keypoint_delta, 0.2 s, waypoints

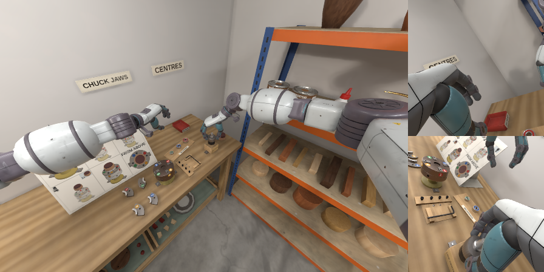R 47 534 622, 0 100 0, -99 0 12, 41, tips 22 26 153, 34 88 154, 9 88 154. L -218 417 615, 18 82 54, -26 57 -78, 46, tips 22 -24 153, 34 -91 154, 9 -91 154. Base. Head 2 40. Camera 642, 0 65 76, 100 0 0

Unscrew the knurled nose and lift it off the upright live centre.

R501499503483500518516500478t498525494i498488497m501487497 L500501499498501499500494505t500501500i500500500m500500500 B500500500
